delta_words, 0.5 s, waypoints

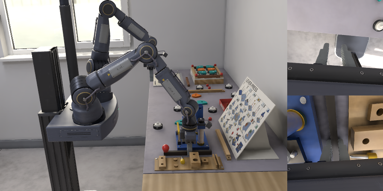R 178 758 1270, 0 100 0, -4 0 -100, 14. L 21 545 1789, 0 100 0, -3 0 -100, 28. Base. Camera 772, -2 34 94, 100 5 0

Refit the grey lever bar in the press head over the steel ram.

R right 7 up 179 away 25 tipaway 0 close 14 B500500500
